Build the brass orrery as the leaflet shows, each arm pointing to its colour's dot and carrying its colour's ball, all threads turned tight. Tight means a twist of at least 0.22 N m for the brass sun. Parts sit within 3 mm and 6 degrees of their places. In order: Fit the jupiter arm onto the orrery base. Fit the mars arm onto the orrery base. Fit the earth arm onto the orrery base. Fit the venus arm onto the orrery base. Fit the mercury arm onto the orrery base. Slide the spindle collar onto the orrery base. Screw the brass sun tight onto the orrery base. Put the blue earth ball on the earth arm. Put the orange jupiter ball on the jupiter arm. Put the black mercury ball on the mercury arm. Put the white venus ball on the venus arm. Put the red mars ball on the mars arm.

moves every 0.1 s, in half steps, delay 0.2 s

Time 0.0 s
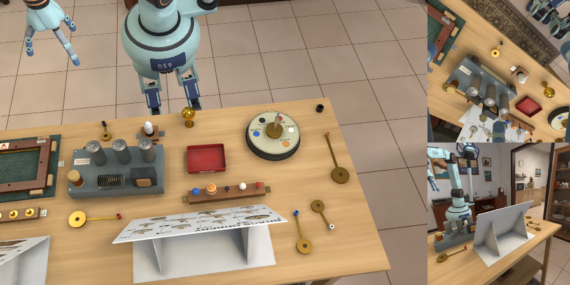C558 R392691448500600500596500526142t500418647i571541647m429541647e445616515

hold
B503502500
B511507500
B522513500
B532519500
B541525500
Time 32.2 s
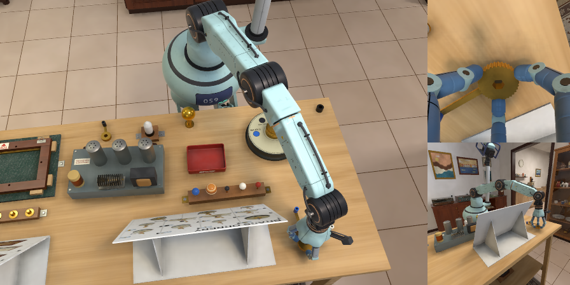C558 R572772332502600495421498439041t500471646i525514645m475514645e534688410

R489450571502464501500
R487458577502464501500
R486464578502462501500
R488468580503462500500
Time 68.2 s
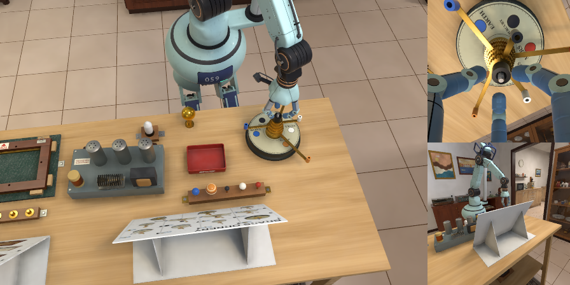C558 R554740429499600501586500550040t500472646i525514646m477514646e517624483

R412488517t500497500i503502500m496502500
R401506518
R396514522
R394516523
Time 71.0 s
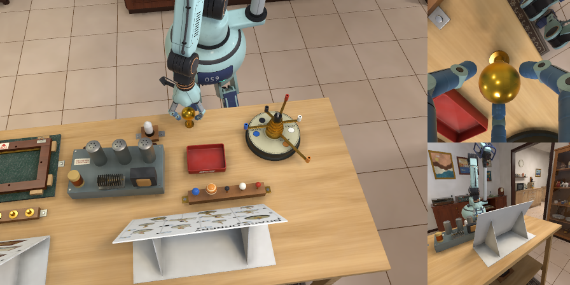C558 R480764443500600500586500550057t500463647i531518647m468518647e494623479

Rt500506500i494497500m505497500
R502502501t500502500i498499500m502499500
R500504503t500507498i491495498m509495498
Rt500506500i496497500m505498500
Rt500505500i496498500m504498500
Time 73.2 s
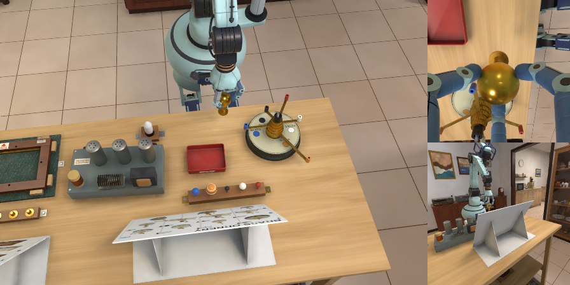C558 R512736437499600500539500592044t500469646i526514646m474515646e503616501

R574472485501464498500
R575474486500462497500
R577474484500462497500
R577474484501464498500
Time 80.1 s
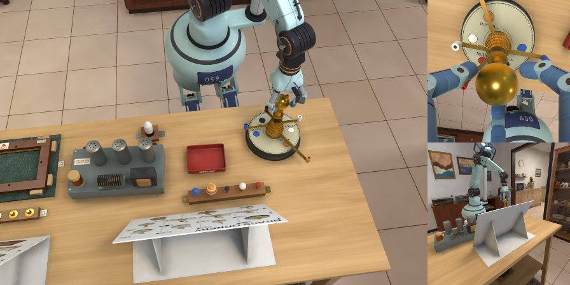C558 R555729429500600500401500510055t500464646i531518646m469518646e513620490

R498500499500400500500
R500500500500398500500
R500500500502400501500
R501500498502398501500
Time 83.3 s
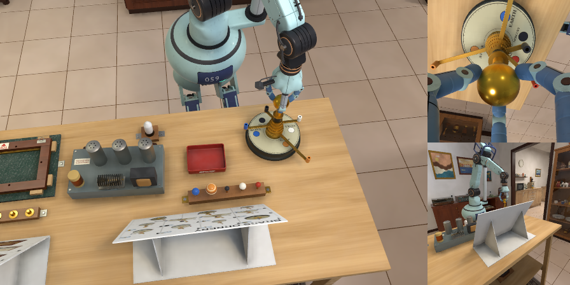C558 R555730429500600500531500595044t500470646i526514646m474516646e513620489

R501500498500602500500
R501500498499604502500
R501500498499602502500
R500500497500602500500
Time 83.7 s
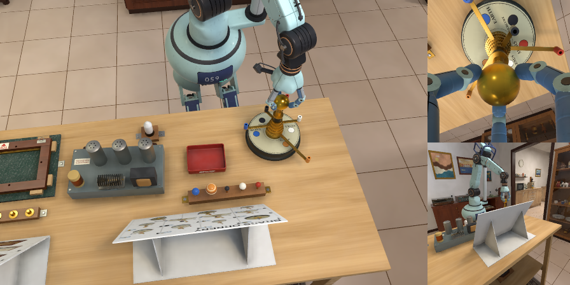C558 R555730429500600500588500547044t500470646i526514646m474515646e514620489

R500500497500602500500i480491492m518488492
R500500497500604500500
R500500497498604499500
R500500497498602499500
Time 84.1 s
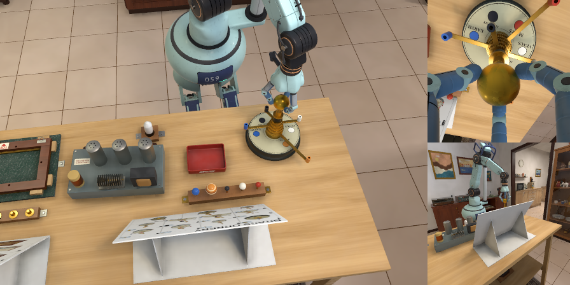C558 R555730429499600500598501481044t500469646i527514646m475515646e514620489

R500500497500604500500
R500500497500602500500
R500500497500602500500
R498500499500602500500i480492492
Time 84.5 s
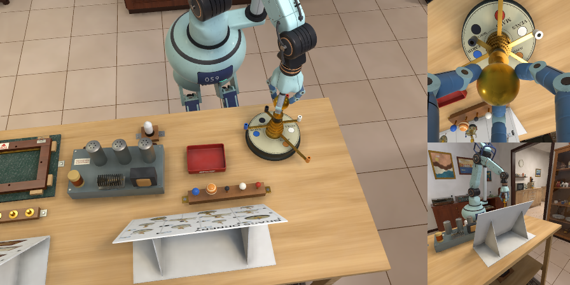C558 R555730429500600500548500412044t500469646i526514646m474515646e514620489

R497500498499602502500
R498500499499600502500
R498500499500602500500
R498500499500602500500
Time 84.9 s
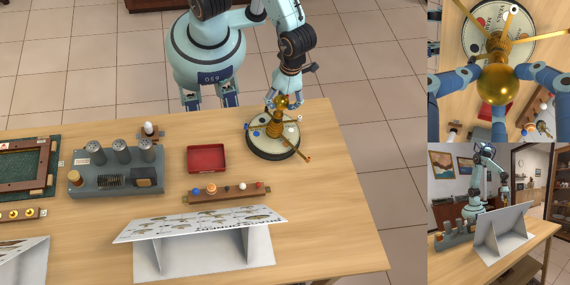C558 R555730429500600500473500404044t500469646i526514646m474514646e514620489

R498500499499602502500
R497500500499604502500
R497500500500602500500
R498502499500600500500
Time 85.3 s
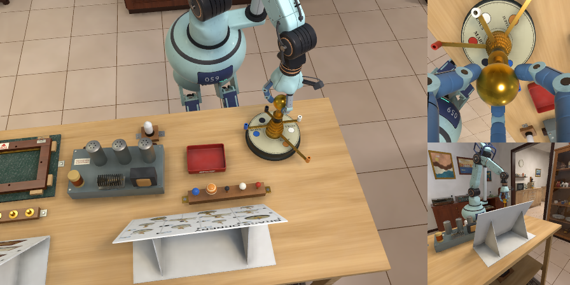C558 R555730429500600500413500451044t500469646i526514646m474514646e514620489

R498502499499602502500
R499500502499602502500
R499500502500600500500
R500502500500582500500
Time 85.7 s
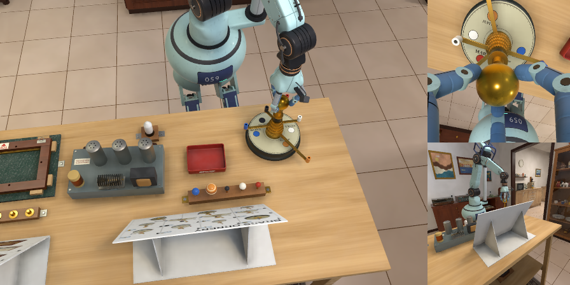C558 R555730429500600500404500526044t500469646i525514646m473514646e513620489

R500500500500560500500
R500500500500534500500
hold
hold
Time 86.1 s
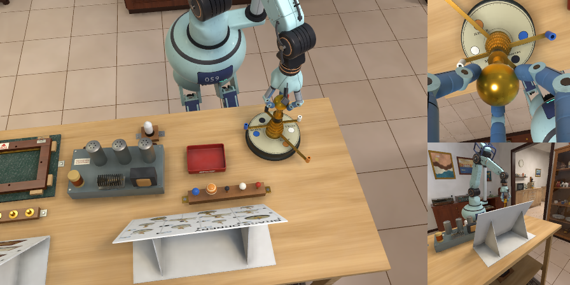C558 R555730429500600500425500566044t500469646i525515646m473514646e513620489

Rt500511496i486494494m515492494
R500498500t500504499i495498499m505497499
Rt500499500i501500500m499500500
R500500500500496500500t500497500i503501500m497501500
R498500499500476500500t500496500i503502500m497502500
R498500499500452500500
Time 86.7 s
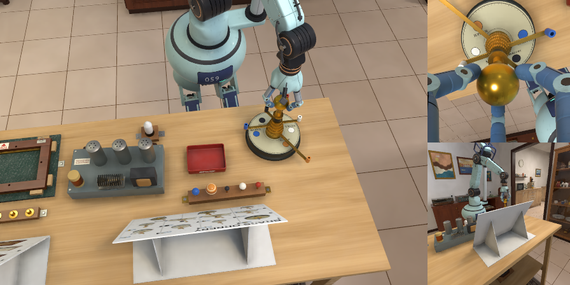C558 R555730429500600500426500568046t500468646i526515646m472515647e513620489

R500500500500426500500t500499500i502502500m498502500
R500500500500408500500t500499500i502501500
R500500500500402500500i503501500m499502500
R500500500500396500500m499501500
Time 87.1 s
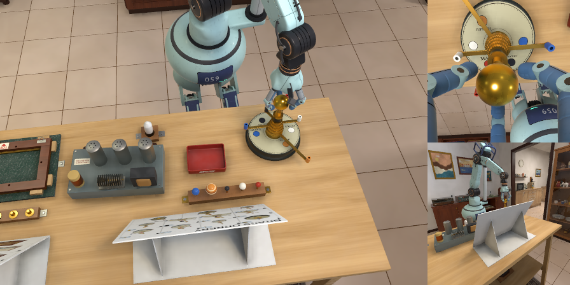C558 R555730429500600500405500530054t500464646i529517646m469517647e513620489

R500500500500398500500
R500500497500398500500i501501501
R500500497500398500500t500499501
R501500498500398500500
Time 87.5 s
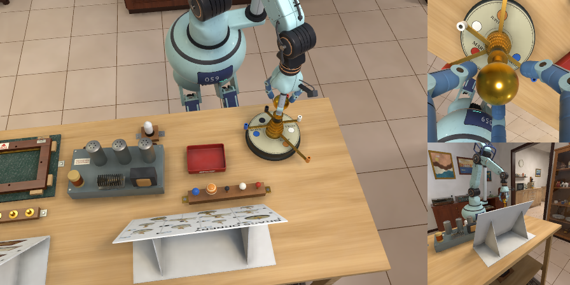C558 R555730429500600500407500463057t500464646i532518646m468518647e513620489

R500500500500398500500
R500500500501400498500
R500500500503400500500
R501500498502398501500
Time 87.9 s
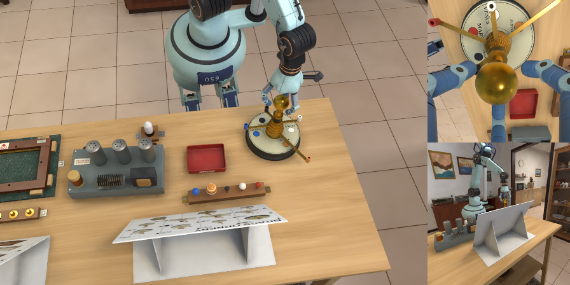C558 R555730429500600500469500405058t500463647i532519647m468518647e513620489

R503500500500398500500
R502500501500398500500
R499500502500398500500
R500500500500398500500
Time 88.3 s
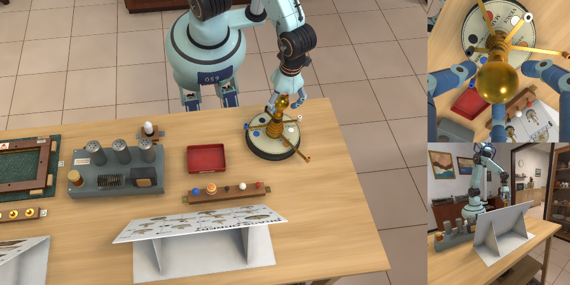C558 R555730428500600500536500407058t500463647i532519647m468518647e514620489

R502500501500400500500
R502500501500400500500
R500500500500398500500
R500500500500396500500
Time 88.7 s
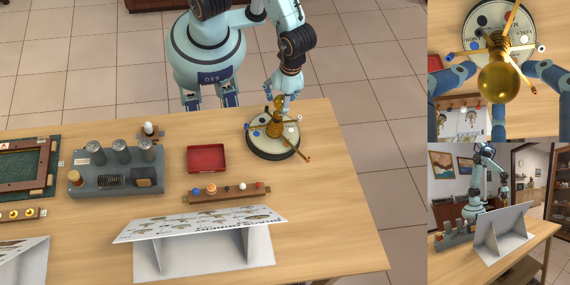C558 R555730429500600500594500467058t500463647i532519647m468518647e514620489

R500500500500398500500
R500500503500398500500
R499500502500398500500
R500500500500398500500
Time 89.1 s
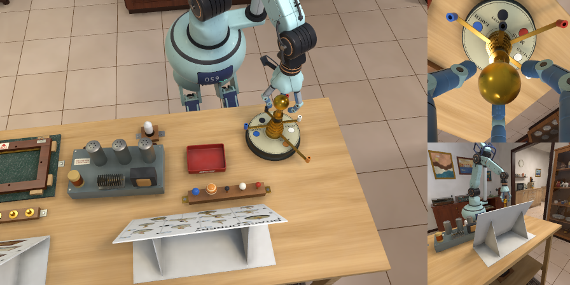C558 R555730429500600500594500534058t500463647i532519647m468518647e513620489

R500500500500398500500
R500500500500402500500t500507500i494497500m505497500
R499500502500416500500t500503499i497498499m502499499
R499500502500438500500t500508498i490494497m509495498
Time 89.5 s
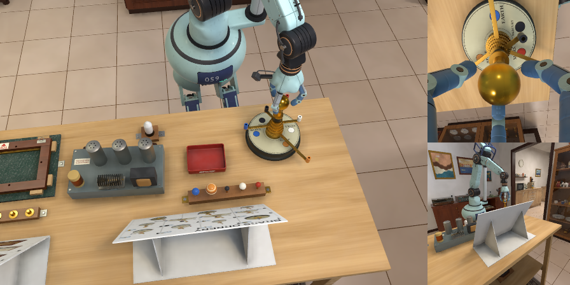C558 R555730429500600500543500590058t500463647i532519647m468518647e513620489

R500502500500466500500t500506500i495497500m504498500
Rt500499501m500500501
Rt500504499i495497499m506497499
R500502500500504500500t500510495i487492494m514492494
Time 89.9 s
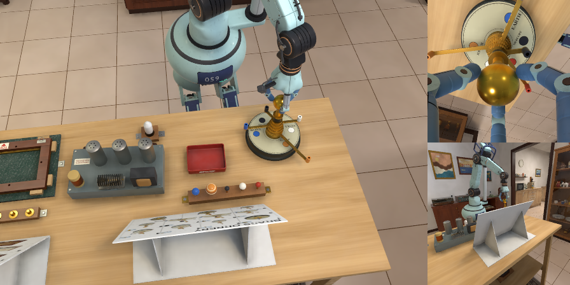C558 R555730429500600500496500600047t500469647i527516646m472516646e513620489

R500502500500524500500t500517493i481488490m521489490
R500500500500550500500t500515494i481489491m520489491
R501500498500574500500m518489492
R501500498500592500500i481490492
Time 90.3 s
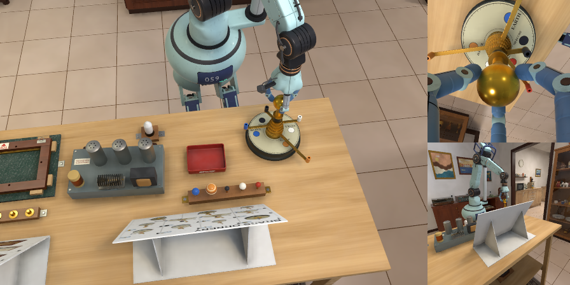C558 R555730429500600500504500600044t500470646i526514646m474515646e513620489

R501498498500600500500
R501500498499602502500
R501500498499602502500
R501500498500602500500
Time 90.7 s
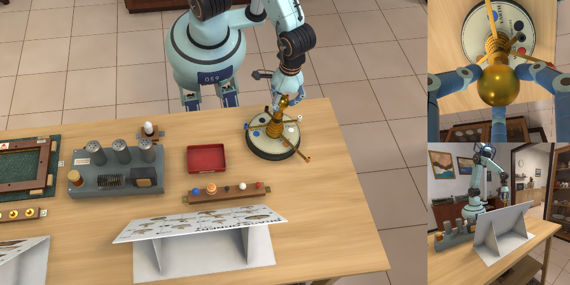C558 R555730429500600500571500570044t500470646i526514646m474515646e514620489

R500500497500604500500
R500500497500602500500
R500500497500602500500
R500500497500602500500
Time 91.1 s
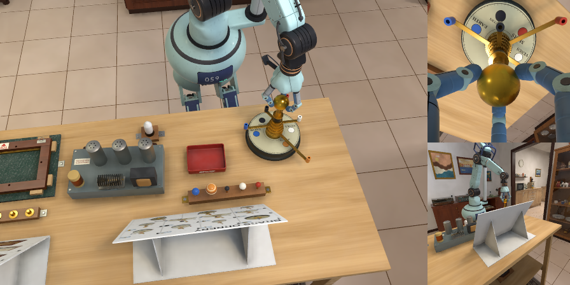C558 R555730429500600500600500500044t500470646i526514646m474515645e514620489

R500500497499604502500
R500500497499604502500i480491491m517488492
R500500497500602500500
R498500496498602499500
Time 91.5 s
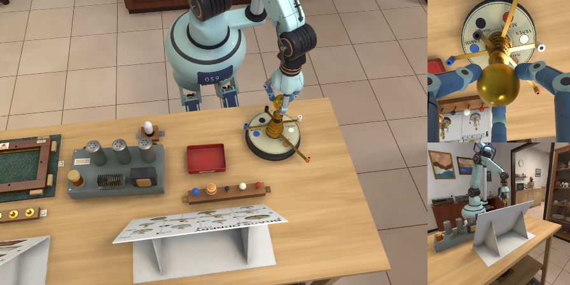C558 R555730429500600500571500430044t500469646i526514646m474515645e514621489

R497500498500602500500
R497500498500600500500
R497500498499602502500
R498500499499604502500
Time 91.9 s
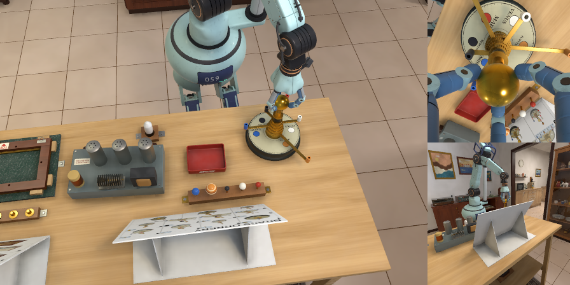C558 R555730429500600500502500400044t500469646i526514646m474514645e514621489

R497500500500602500500i481492492m517490493
R497500500500600500500
R497500500500604500500
R497500500499602502500
